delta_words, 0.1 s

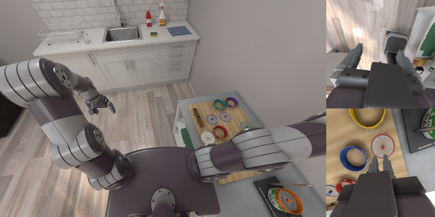R 567 701 107, 21 98 -1, 1 -2 -100, 17. L -358 570 357, 0 100 0, 100 0 6, 94. Base. Camera 802, 0 83 55, 100 0 0

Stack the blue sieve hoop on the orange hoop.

R down 22 away 43 tipaway 1 L right 0 tipaway 0 B500500500
